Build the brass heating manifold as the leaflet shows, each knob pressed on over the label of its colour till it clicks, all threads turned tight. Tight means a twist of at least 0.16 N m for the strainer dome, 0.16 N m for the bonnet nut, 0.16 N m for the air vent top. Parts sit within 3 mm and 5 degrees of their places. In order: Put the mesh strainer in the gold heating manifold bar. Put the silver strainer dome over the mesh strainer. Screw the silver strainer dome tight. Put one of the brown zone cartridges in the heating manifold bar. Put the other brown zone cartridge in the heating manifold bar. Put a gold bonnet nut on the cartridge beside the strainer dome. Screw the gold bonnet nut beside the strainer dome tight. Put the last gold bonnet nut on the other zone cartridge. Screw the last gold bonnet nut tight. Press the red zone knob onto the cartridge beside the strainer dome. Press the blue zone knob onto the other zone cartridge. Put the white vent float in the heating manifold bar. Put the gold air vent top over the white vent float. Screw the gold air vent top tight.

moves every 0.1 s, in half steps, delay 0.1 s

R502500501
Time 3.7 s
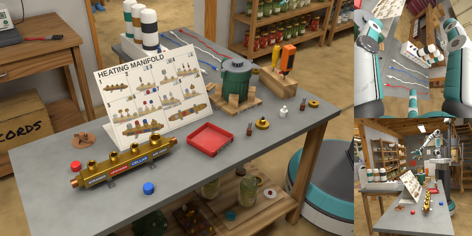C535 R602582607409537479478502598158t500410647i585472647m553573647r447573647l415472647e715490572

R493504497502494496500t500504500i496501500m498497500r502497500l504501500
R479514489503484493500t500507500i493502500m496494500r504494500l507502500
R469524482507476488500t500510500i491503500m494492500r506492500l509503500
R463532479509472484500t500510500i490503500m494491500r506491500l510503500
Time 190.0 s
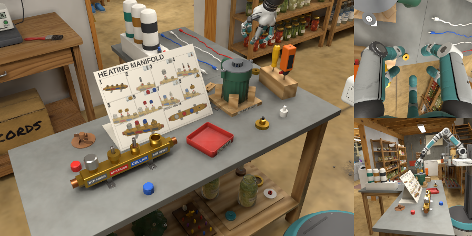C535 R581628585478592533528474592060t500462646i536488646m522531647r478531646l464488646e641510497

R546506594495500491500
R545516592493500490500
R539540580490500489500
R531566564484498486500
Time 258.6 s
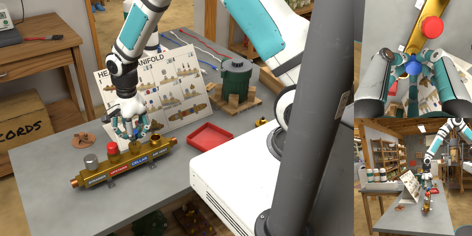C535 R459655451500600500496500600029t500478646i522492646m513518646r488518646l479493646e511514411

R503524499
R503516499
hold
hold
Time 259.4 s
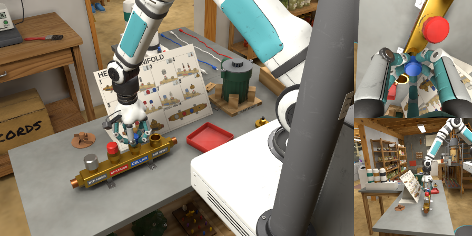C535 R459659451499600501496499600027t500479645i521493645m512518645r488518645l480493645e509517413

Rr529458447
hold
R504538500
R504526500
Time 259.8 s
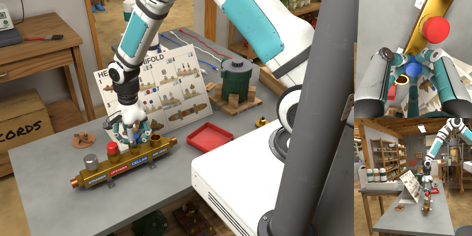C535 R459659451499600501495499600027t500479644i521492644m512518645r488518645l480493644e509517413

R504512500
R503502499
R503492499
R504490500
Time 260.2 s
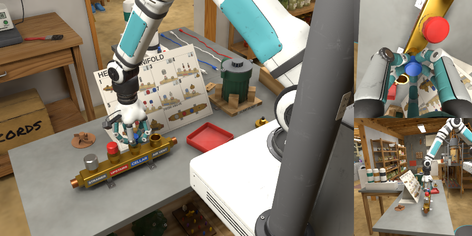C535 R459659451500600500496500600027t500479644i521492645m512518645r488518645l480493645e510516412

hold
hold
R503494499
R503498499t500531478i459514465m475464463r525464463l541514464
Rt500512494i483506491m489485491r510485491l517506491
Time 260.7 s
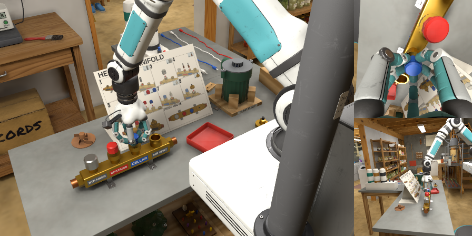C535 R459659451500600500496500600027t500479644i521492645m512518645r488518645l480493645e510516412

Rt500499500i499500500m500499500r500499500l501500500
Ri500500499m500501500r500500499l500500499
Rt500500499i500500499r500500499l500500499
Rt500500499m500500499r500500499
Rt500498499i501500499m501501499r499501499l499500499
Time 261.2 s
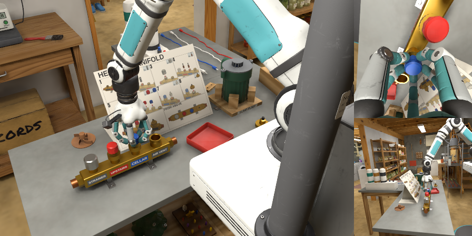C535 R459659451500600500496500600034t500475645i524491645m514521646r487520646l477492645e510516412

Rm501502499r499502499l498499499
Rt500498500i502499500r499502500
Rt500499500r500501500
Rt500501500i501500500
Rt500500501i501500501m502501501r498502501l498500501
Rt500498501i502500501m502502501r497502501l497500501
Rt500497502m502502501l497500502
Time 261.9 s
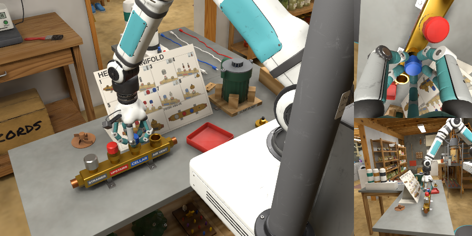C535 R459659451500600500496500600039t500474645i526491646m516523646r485523646l474491645e510516412

Rt500497501i502500501
R504494500t500498501
R508466501500498500500l499500500
R517442505501496503500t500501500i499501500m500499500r500499500l501500500
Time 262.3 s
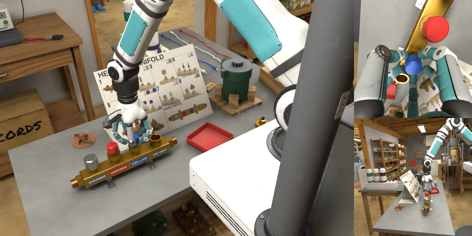C535 R459656451500600500495500600043t500471646i528491646m517524646r483524646l472491647e511514412

R550452520506486507500t500504500i496502500m498497500r502497500l504501500
R584480537509478508500
R602500547511474509500t500501500i499500500m500499500r500499500l501500500
R604506548514472508500t500501500i499500500m500499500r501499500l501501500
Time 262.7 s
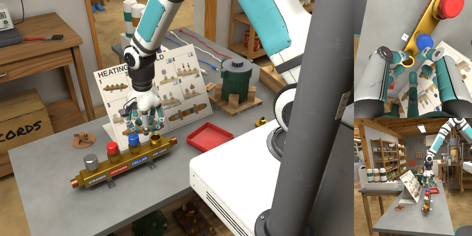C535 R474650458494600505481494598037t500474646i525492647m515522646r485521646l475492647e523507411

R603506545517472505500t500501500i499500500m499499500l501500500
R602506542518474504500t500501500m499499500
R601506544520474500500i498500500l502500500
R603506545519474497500i499500500r499500500l501500500
